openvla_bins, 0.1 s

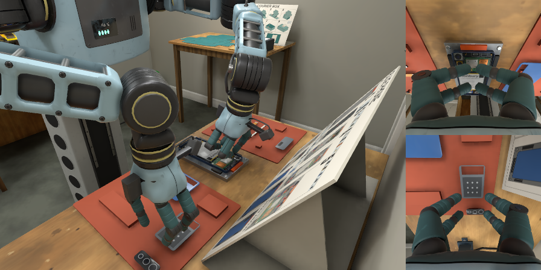R -66 146 424, 1 86 51, 75 33 -57, 39, tips 19 -28 131, 19 27 131, -19 27 131, -19 -28 131. L 56 45 633, -17 76 63, -63 40 -66, 6, tips 19 11 109, 19 -11 109, -19 -11 109, -19 11 109. Base. Camera 405, -2 -86 -51

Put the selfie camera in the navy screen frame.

128 128 128 128 128 128 88 128 128 128 128 128 128 128 128 128 128 128 128 130 117 143 124 129 126 12 128 128 128 128 128 128 128 128 128 128 128 128 128 128 128
